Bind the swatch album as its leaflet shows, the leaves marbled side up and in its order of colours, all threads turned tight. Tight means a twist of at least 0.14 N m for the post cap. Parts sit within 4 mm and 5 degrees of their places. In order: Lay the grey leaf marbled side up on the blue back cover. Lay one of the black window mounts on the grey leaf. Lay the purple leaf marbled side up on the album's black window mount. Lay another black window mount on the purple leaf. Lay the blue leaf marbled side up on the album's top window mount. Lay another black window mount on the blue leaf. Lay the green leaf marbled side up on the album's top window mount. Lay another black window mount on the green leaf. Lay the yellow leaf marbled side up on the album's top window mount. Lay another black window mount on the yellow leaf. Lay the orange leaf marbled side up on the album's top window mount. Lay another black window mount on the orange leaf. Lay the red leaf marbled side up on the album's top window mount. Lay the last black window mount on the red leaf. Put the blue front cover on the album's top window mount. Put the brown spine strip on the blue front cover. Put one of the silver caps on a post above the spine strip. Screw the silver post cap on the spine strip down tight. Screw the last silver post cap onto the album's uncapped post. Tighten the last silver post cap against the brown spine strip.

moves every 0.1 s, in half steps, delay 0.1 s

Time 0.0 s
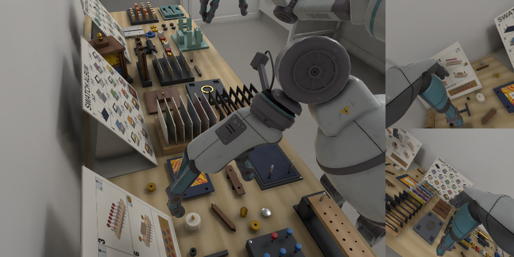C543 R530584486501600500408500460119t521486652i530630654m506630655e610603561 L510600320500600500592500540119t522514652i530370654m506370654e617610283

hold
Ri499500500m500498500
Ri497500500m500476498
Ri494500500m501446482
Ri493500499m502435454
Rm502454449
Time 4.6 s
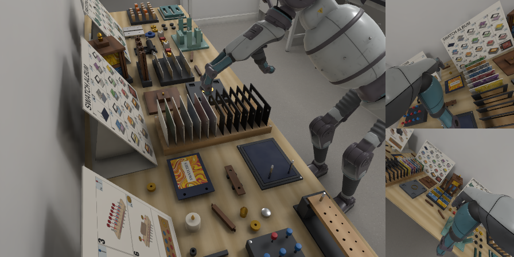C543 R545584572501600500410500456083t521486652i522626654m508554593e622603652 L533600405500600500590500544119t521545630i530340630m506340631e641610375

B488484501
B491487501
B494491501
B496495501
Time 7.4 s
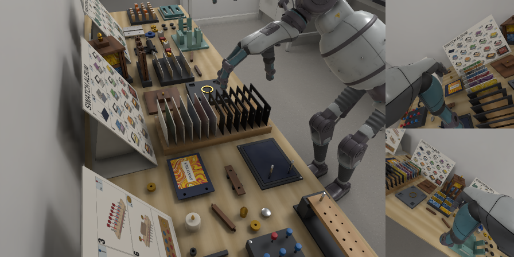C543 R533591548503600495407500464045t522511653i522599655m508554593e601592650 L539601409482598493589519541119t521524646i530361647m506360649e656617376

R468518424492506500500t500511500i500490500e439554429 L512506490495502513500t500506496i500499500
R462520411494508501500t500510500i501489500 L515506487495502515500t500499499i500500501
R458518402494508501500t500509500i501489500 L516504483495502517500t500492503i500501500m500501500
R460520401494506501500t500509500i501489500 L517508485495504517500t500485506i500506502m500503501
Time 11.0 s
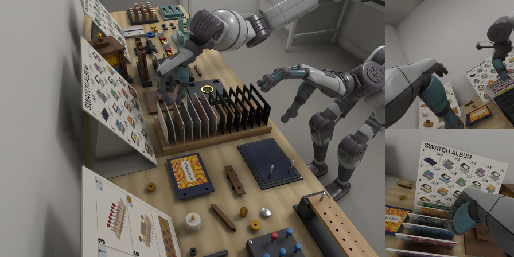C543 R485636431503595470400500492000t522544653i524573655m509554593e569623542 L555608391422557475554582516119t521522647i530362648m506361649e713641371

R500504500
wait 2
Rt500503500i500498500
Rt500505500i500496500
hold
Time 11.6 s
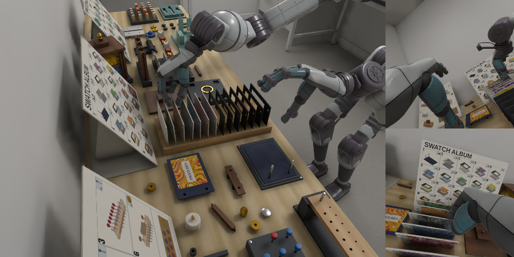C543 R485636431503595470400500492000t522545653i524571655m509554593e569623542 L555608391422557475554582516119t521522647i530362648m506361649e713641371

Rt500504500i501496500
Rt500499500
Rt500506498i501494498m500500498
Rt501513495i502488495m500499496
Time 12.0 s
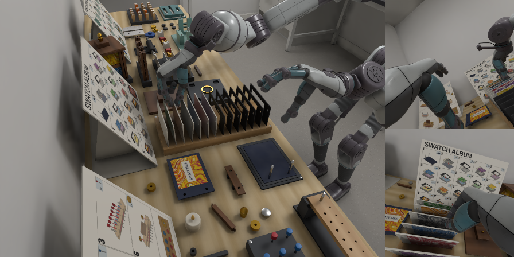C543 R485636431503595470400500492000t522547653i525568655m509554593e569623542 L555608391422557475554582516119t521522647i530362648m506361649e713641371

Rt502519493i503484493
Rt502517494m500500496
Rm500500496
Rm500500496
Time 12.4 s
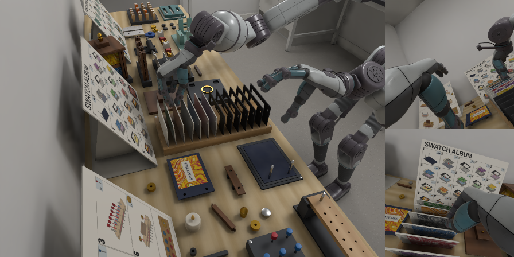C543 R485637431503595470400500492000t522550653i526567654m509554588e569623542 L555608391422557475554582516119t521522647i530362648m506361649e713641371

Ri501485494m500500496
hold
R500488500m500500496
R500466500
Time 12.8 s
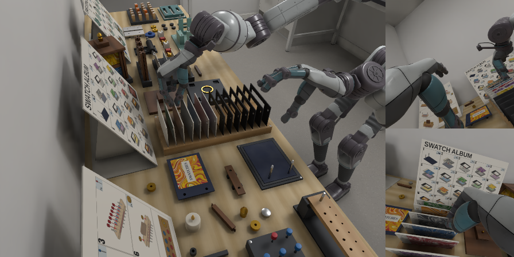C543 R485636431503595470400500492000t521550653i525567654m509554583e569623542 L555608391422557475554582516119t521522647i530362648m506361649e713641371

R500440500t503516494m500501497
R500424500e483462493
R502412500e479454492
R500402500m500501498e478450488
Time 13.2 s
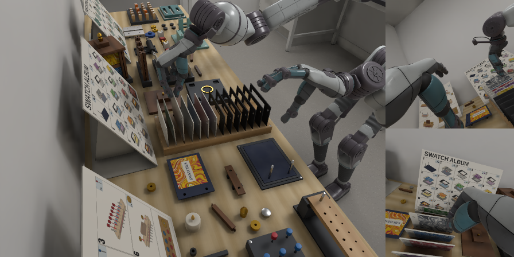C543 R485623431502595470400500492000t521550652i525567654m509555580e566615540 L555608391422557475554582516119t521522647i530362648m506361649e713641371

R507406497501500496500e480448478
R518416489504500489500
R532444482506500481500
R548480475507500473500
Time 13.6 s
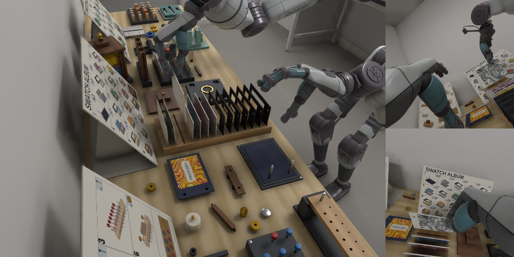C543 R488603429508595471400506492000t521550652i525567654m509556578e562604534 L555608391422557475554582516119t521522647i530362648m506361649e713641371

R555504470510500467500
R557510468511500465500e498462459
R557510468511500465500e491448474
R557510470511500465500e490444478
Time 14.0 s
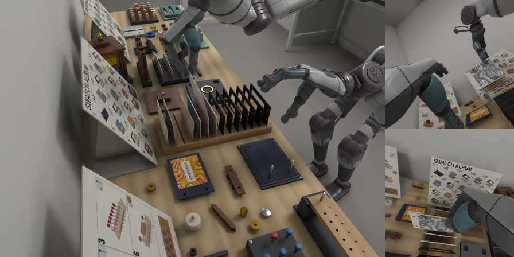C543 R501604423530593478405530494000t521550652i525567654m509556578e562597525 L555608391422557475554582516119t521522647i530362648m506361649e713641371

R559510467511498465500e494446476
R565510460509498467500e495446475
R567510448507500475500e497448475
R568508436505500485500e501448476
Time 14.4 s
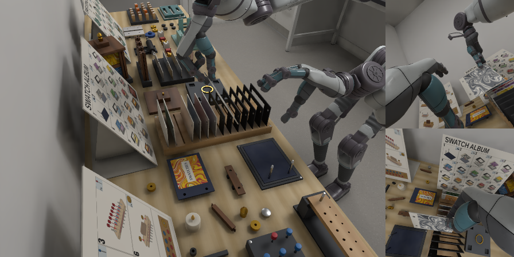C543 R516606415552584485415552496000t521550652i525567654m509556578e561586520 L555608391422557475554582516119t521522647i530362648m506361649e713641371

R564506431502500492500e503452476 L493506496
R556504433e503454472 L477518491
R543506447e505470476 L469524492
R527504465e505488483 L473518493
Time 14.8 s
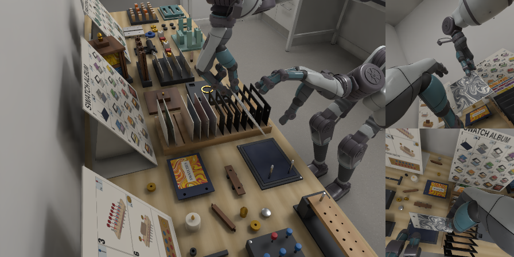C543 R530607401556582486417556497000t521550652i525567654m509556578e562576514 L552610390422557475554582516119t521522647i530362648m506361649e710643372

R514504482e504498491 L485510495
L494504499
R500500498
hold
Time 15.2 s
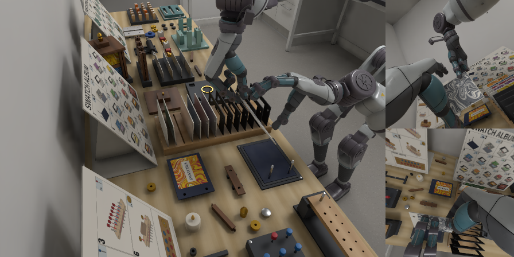C543 R533607398556582486417556497000t521550652i525567654m509556578e563576512 L549612389422557475554582516119t521522647i530362648m506361649e709643373

R500500498
hold
hold
L480510500502498500500t500497502i500503502m500503502
